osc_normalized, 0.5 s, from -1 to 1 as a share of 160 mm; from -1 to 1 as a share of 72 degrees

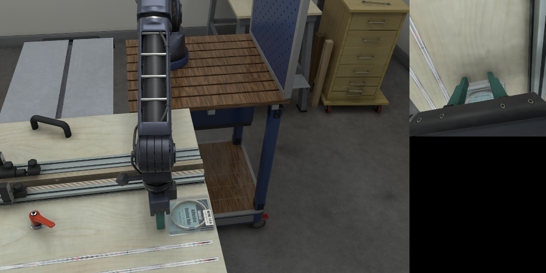R 239 825 33, 0 0 -100, 0 -100 0, 45. Camera 258 1503 888, -14 -74 -65, -99 16 3

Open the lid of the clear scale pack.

[-0.013, 0.001, 0.101, -0.001, -0.089, 0.000, 0.32]
